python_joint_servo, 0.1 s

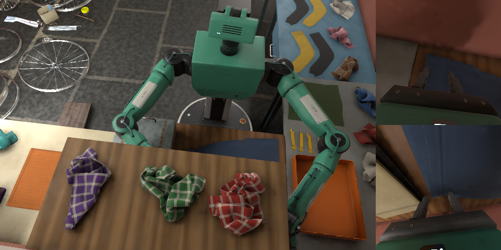R joints 86 27 -91 81 -114 73 -121, 757 -122 50, 42 0 -91, 1 100 0, 51. L joints 88 36 -97 68 69 -54 41, 849 287 53, 56 0 -83, 0 -100 1, 49. Torso joints 492. Base. Camera 927 -59 1277, -46 -7 -88, -14 99 -1
right.servo_j([1.501, 0.467, -1.590, 1.419, -1.993, 1.269, -2.109])
right.gripper.move(0.051)
left.servo_j([1.536, 0.622, -1.685, 1.189, 1.211, -0.942, 0.720])
left.gripper.move(0.049)
torso.move(0.492)
base.move(0.000, 0.000, 0.000)

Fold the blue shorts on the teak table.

right.servo_j([1.497, 0.445, -1.589, 1.366, -1.991, 1.252, -2.136])
left.servo_j([1.518, 0.567, -1.667, 1.078, 1.228, -0.920, 0.666])
